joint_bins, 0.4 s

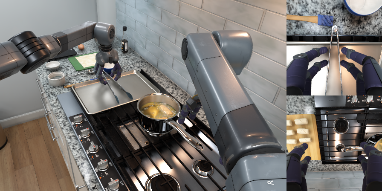R joints 89 18 -83 83 88 -97 -25, 684 27 268, 0 0 -100, 0 100 0, 151, tips 22 -87 176, 22 87 176, -22 87 176, -22 -87 176. L joints 66 47 -31 15 -135 79 -39, 679 728 79, 5 9 -100, 100 -2 5, 39, tips 22 29 176, 22 -29 176, -22 -29 176, -22 29 176. Torso joints 787. Camera 266 -292 744, 43 69 -58, 86 -51 4

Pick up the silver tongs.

128 128 128 128 128 128 128 255 128 128 128 128 128 128 128 128 128 128 128 128 128 128 128 127 128 128 128 42 128 123 128 128 132 128 128 128 128 128 130 128 128
